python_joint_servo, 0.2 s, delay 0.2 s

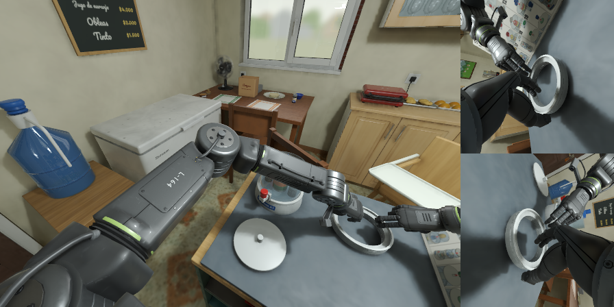R joints 87 44 -102 61 139 -59 -115, 630 -241 76, 41 11 -91, -26 97 1, 60, tips 12 3 104, 20 76 105, 6 76 105, -9 34 56, -18 33 50. L joints 95 8 -113 80 68 -32 7, 590 -97 79, 40 11 -91, -26 97 1, 46, tips 13 -10 104, 20 -69 106, 5 -68 105, -9 -34 55, -18 -33 50. Torso joints 691. Base. Head 30 35. Camera 132 42 557, 70 41 -58, 50 -87 0
right.servo_j([1.511, 0.767, -1.778, 1.057, 2.425, -1.034, -2.005])
right.gripper.move(0.060)
right.move_thumb(0.012, 0.003, 0.104)
right.move_index(0.020, 0.076, 0.105)
right.move_middle(0.006, 0.076, 0.105)
right.move_ring(-0.009, 0.034, 0.056)
right.move_little(-0.018, 0.033, 0.050)
left.servo_j([1.660, 0.140, -1.970, 1.397, 1.193, -0.560, 0.116])
left.gripper.move(0.046)
left.move_thumb(0.013, -0.010, 0.104)
left.move_index(0.020, -0.069, 0.106)
left.move_middle(0.005, -0.068, 0.105)
left.move_ring(-0.009, -0.034, 0.055)
left.move_little(-0.018, -0.033, 0.050)
torso.move(0.691)
base.move(0.000, 0.000, 0.000)
head.move(0.520, 0.618)

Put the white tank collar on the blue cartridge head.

right.servo_j([1.511, 0.741, -1.775, 1.011, 2.430, -1.048, -2.017])
right.move_middle(0.005, 0.076, 0.105)
right.move_ring(-0.009, 0.033, 0.056)
right.move_little(-0.018, 0.033, 0.049)
left.servo_j([1.663, 0.128, -1.986, 1.363, 1.218, -0.536, 0.093])
left.move_middle(0.005, -0.069, 0.105)
left.move_ring(-0.008, -0.034, 0.056)
torso.move(0.687)
head.move(0.519, 0.619)
